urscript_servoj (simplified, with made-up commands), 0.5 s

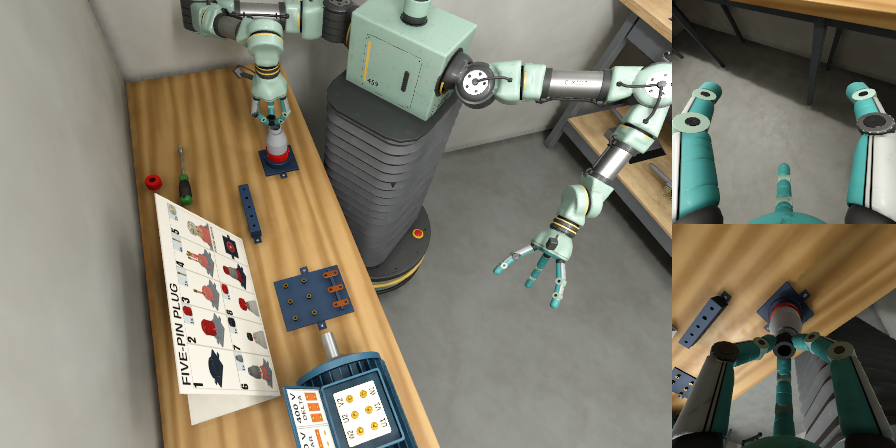R joints 94 51 -74 137 150 -127 -30, 337 -212 176, 1 -1 -100, -95 31 -1, 19, tips 0 -18 146, 16 9 146, -14 8 146. L joints 43 119 -94 122 -65 -13 -90, 296 575 68, 76 3 -65, 24 -94 24, 142, tips 0 82 147, 71 -41 147, -71 -41 147. Torso joints 303. Base. Camera 965 411 992, -47 -28 -84, -59 80 6
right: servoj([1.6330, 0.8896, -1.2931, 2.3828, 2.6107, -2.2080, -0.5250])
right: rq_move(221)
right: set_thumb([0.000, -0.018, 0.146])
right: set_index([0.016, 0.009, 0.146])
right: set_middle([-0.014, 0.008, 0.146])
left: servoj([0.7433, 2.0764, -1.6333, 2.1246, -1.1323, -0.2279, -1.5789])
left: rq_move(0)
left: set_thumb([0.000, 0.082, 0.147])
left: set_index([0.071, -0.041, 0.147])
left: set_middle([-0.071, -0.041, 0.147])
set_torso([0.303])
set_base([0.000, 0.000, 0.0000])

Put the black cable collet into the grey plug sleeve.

right: servoj([1.6164, 0.8676, -1.2897, 2.3881, 2.5996, -2.1959, -0.5343])
right: rq_move(247)
right: set_thumb([0.000, -0.006, 0.141])
right: set_index([0.000, 0.000, 0.137])
right: set_middle([0.002, -0.001, 0.136])
left: servoj([0.7455, 2.0776, -1.6344, 2.1254, -1.1346, -0.2266, -1.5777])
